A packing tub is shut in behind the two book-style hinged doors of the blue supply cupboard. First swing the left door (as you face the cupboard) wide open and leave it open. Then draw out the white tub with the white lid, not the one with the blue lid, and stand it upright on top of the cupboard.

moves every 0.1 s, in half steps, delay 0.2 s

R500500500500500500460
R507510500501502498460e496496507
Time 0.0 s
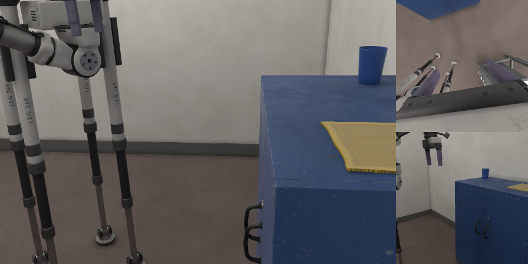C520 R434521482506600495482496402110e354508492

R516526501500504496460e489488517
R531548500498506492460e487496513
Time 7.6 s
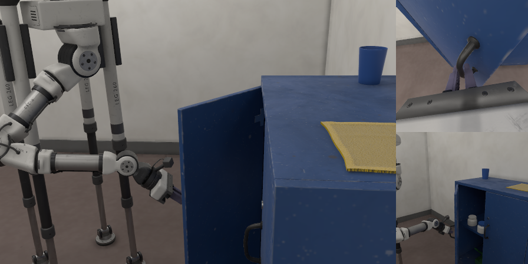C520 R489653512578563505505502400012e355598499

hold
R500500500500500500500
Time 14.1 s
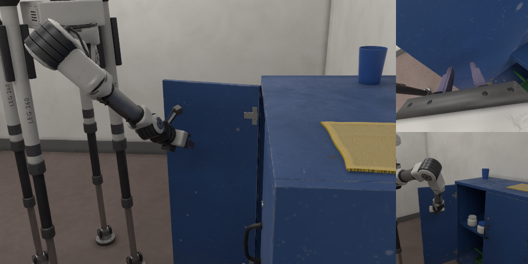C520 R488623554543555571585501447045e417525469

R591540441491544506540
R594538443492546505528
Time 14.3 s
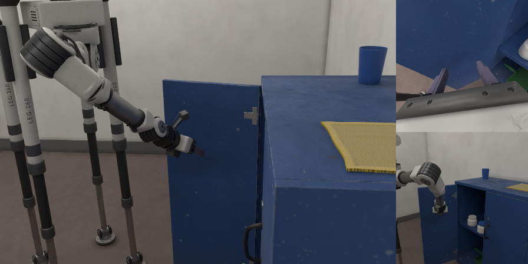C520 R495627548551559562577501436074e415529467

R594534440496546502500e473630498
R593532438497546501500e483628508
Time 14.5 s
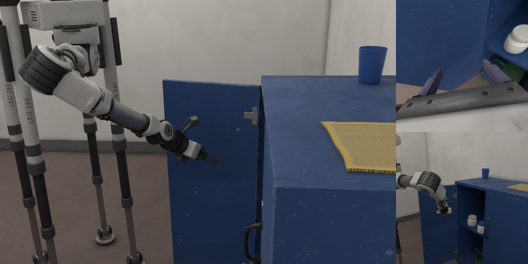C520 R504631542559562552566501425103e413538466

R594528436499546497500e489626517
R594528436500544496500
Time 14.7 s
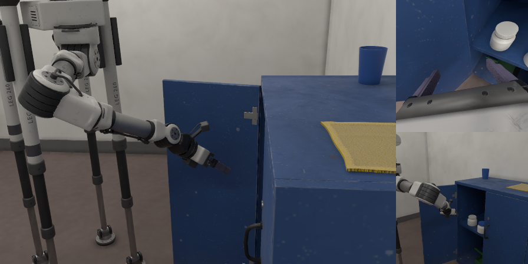C520 R514634535566563542554501416109e410551465

R595528439503540492500
R593528445501536491500
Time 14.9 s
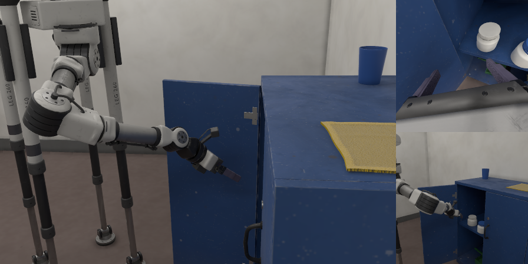C520 R523637529572562531540500408109e409563467

R586530460501528491500e523608547
R575530474500520493500e528588546
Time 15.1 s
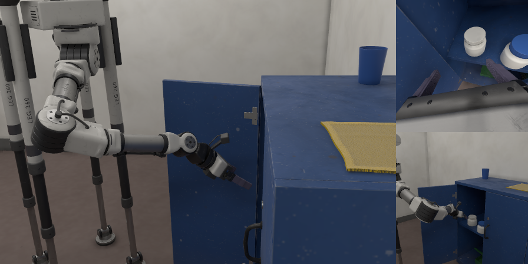C520 R532640523577560522527501404109e410575470

R555528487e528558534
R538520495499504497500e525532520
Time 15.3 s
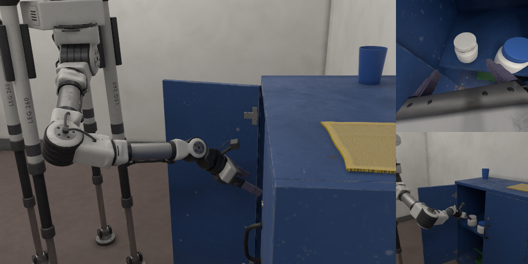C520 R541643519580559515518500402109e412586474

R521510501e515514510
Re506506506
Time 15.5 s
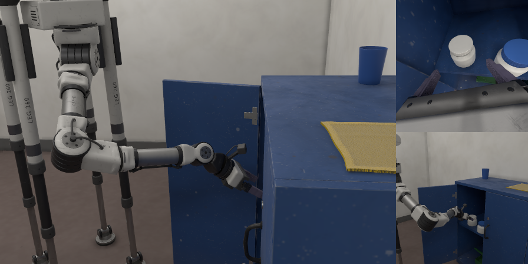C520 R546646518581558513516500401109e415592478

hold
hold
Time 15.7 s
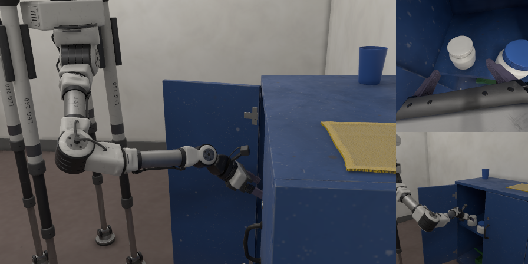C520 R547647518581557513515500401109e417593479

hold
R514512500
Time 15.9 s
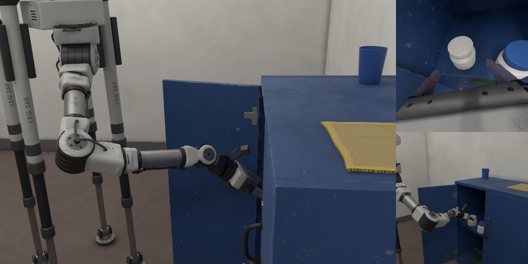C520 R547647518581557512515500401109e417594479

R531524503
R546536505
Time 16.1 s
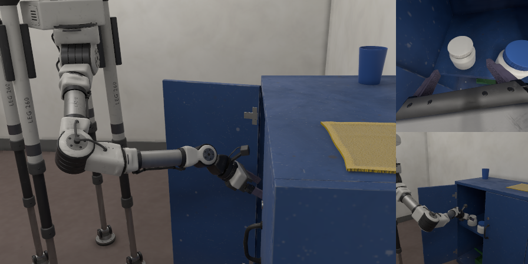C520 R547647518581557512515500401109e417594479

R553538505
R555540506
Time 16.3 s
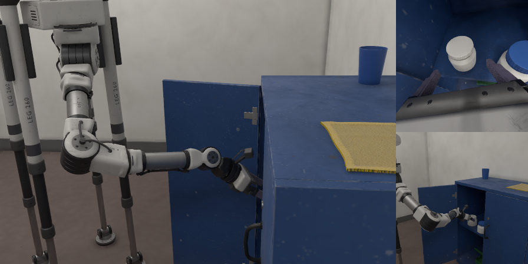C520 R551650518581557513515500401109e420595480

R557540507e559512527
R556538509e559508527
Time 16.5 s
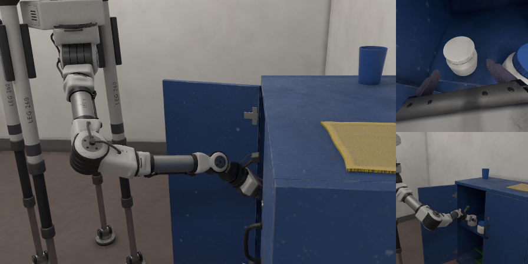C520 R557654519581557513515500401109e425596483

R552536507e555508529
R541528507e542506526
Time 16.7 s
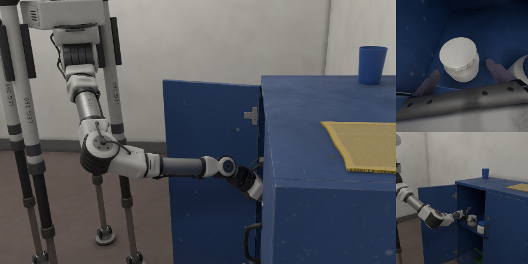C520 R563659520581558513516500401109e431597485

R526520504e529504518
R513508501e514502508
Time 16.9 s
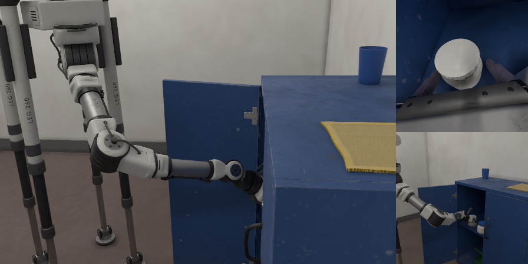C520 R568662520581558513515500401109e437598488

Re505502503
hold
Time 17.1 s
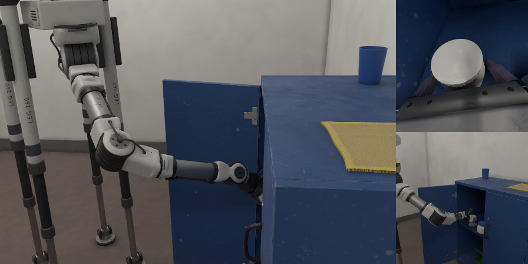C520 R570664521581558513515500401109e440598490

R500500500
hold
R500500500500502500495
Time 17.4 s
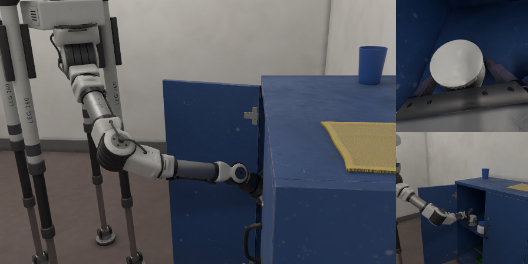C520 R570664521581558512515500401109e441598490

hold
R500500500500500500500
hold
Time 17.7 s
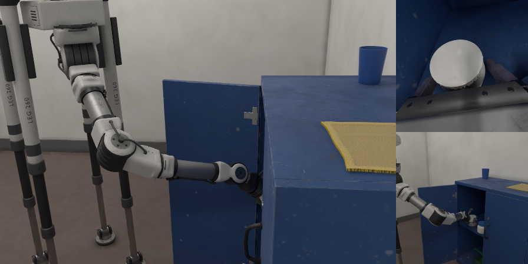C520 R570664521581557512515500401109e441599491

R500500500500500500495
hold
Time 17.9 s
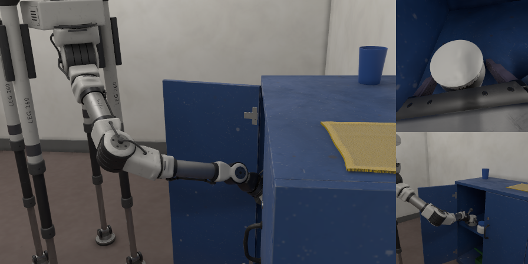C520 R570664521581557512515500401104e441599491

R500500500500500500495
hold
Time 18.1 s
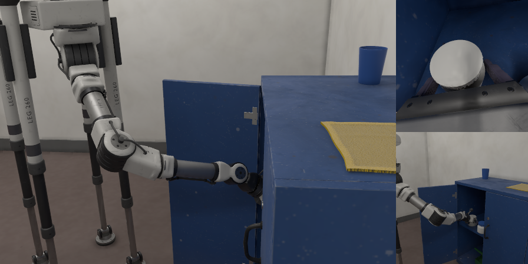C520 R570664521581557512515500401099e441599491

R500502500500500500495
hold
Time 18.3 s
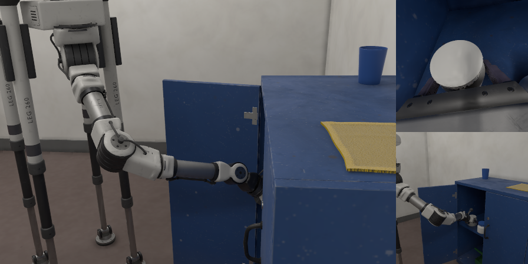C520 R570664521581557512515500401094e441599491

R499500502500500500495
hold
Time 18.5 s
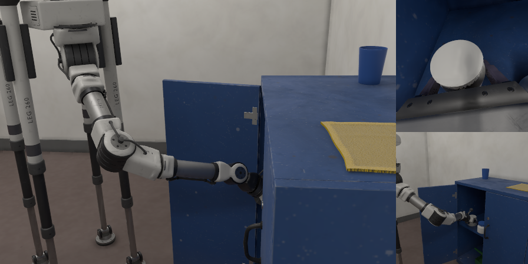C520 R570664521581557512515500401089e441599491

R500500500500500500495
hold
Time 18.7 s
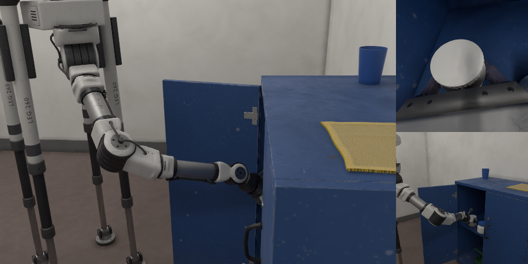C520 R570664521581557512515500401087e441599491

R497490501500500500495
R491470499
R480446497501498503505e483466466
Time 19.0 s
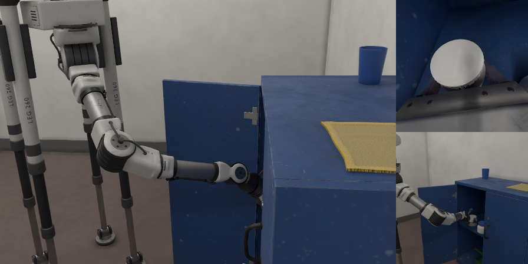C520 R570664521581557512515500401086e441599491

R464426497500498504500e475452454
R450414497499500506500e462448448
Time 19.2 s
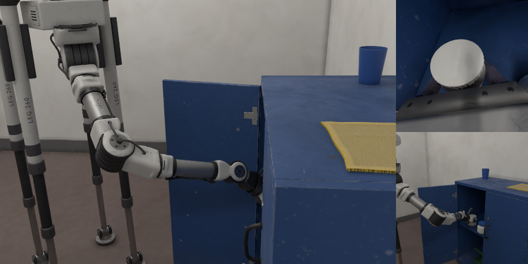C520 R569662521581557512515500401086e440599490

R438410497499502509500
R432410495499500509500
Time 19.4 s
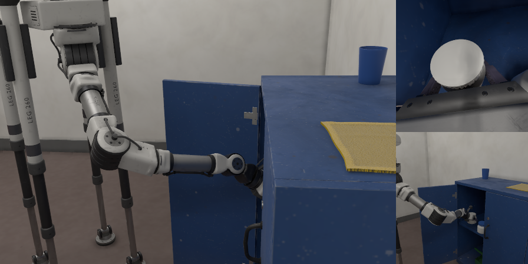C520 R566654520580559512515500401086e437594485

R429410496500500507500
R431410497500500504500e449442461
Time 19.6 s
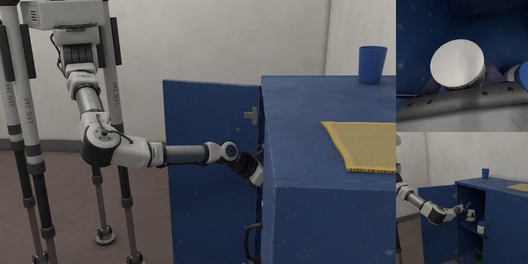C520 R560645520579561511514500401086e432589480

R434408497500502504500
R435406495
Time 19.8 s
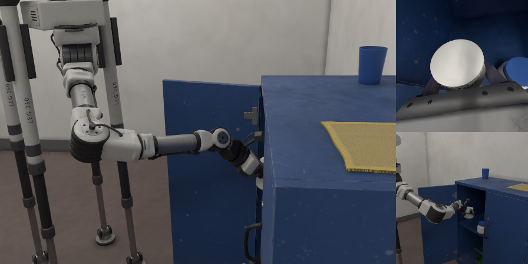C520 R553636520577563511514500401086e427584476

R435404495501500503500
R439402495501500503500e452434475
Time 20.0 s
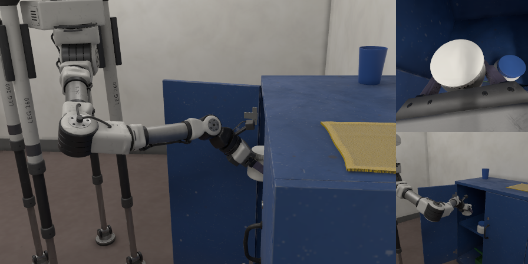C520 R547627519577563511514500401086e422578472

R444400496499502502500e455428477
R448398496500502500500e458430484
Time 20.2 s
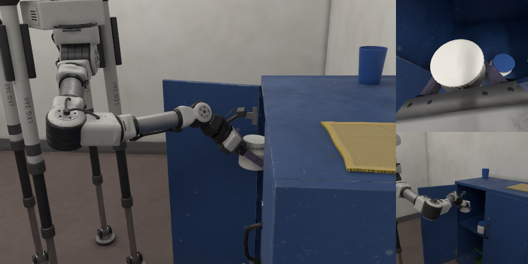C520 R540617519576564510513500401086e416573470

R454396495500502500500e459430486
R462392493500502500500e466428491
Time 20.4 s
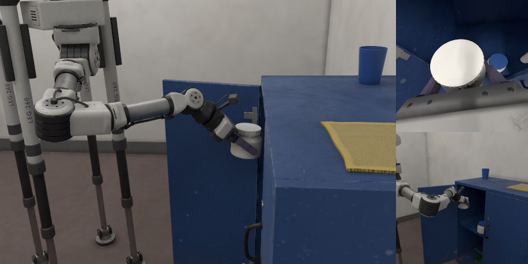C520 R534607518576565510513500401086e411566467

R469390493501504498500e473424495
R478388491501504498500
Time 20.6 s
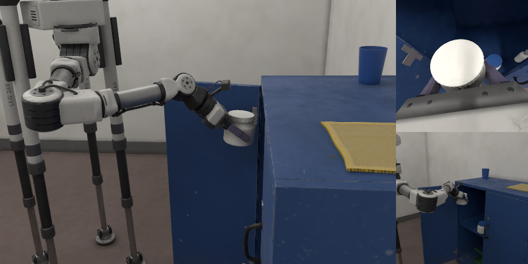C520 R529597518576565509512500401086e407559466

R486388492500504500500
R500386488498504499500
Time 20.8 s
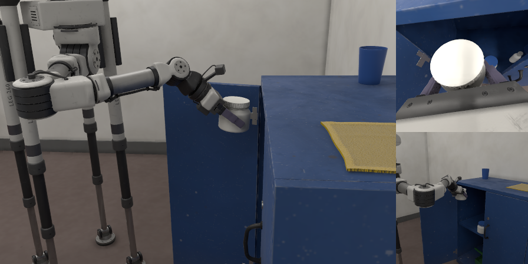C520 R526585517576564508511500401086e404551465

R516388486499504497500
R537398483499504497500
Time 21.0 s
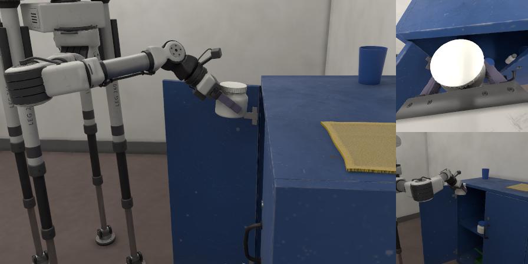C520 R524574516576564507509500400086e402544465

R560408479499506497500
R580428477500506496500
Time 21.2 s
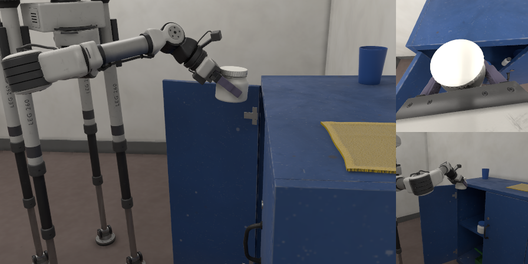C520 R525563515577564506508500400086e403537466

R597448473
R607470472501504494500
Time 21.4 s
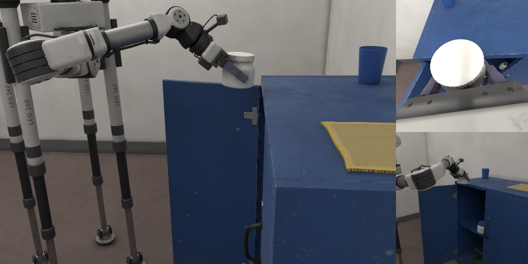C520 R531553512577563504506500400086e408532467

R611484473500504493500
R612498475500504493500
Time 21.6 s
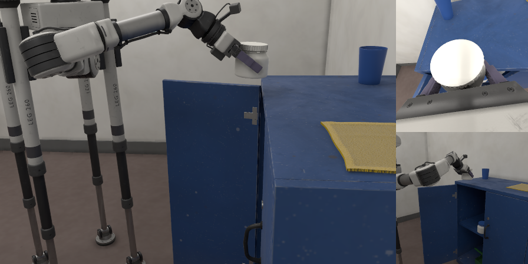C520 R540547510578563504505500400086e416530468

R610510474499504494500
R605524476499504494500
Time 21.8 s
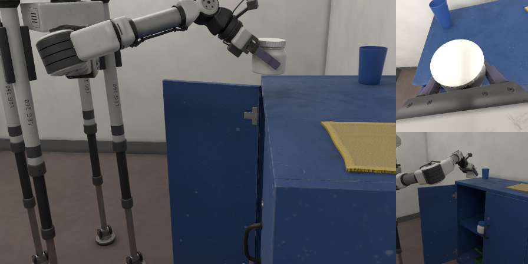C520 R551546507579561503503500400086e424529469

R594536478499502494500
R569542484500502496500
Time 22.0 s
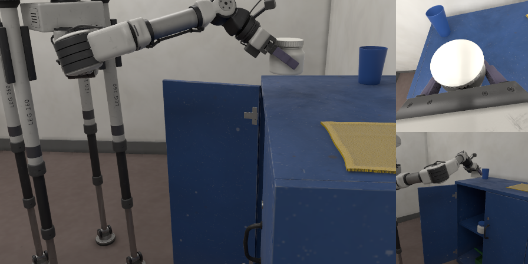C520 R562546505580560502502500400086e433530471

R540544489499502497500
R517532496
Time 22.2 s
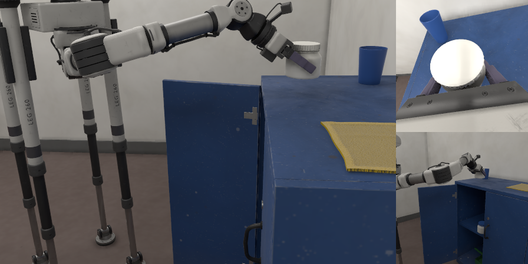C520 R572549502581559501501500400086e441532474

R506516499
hold
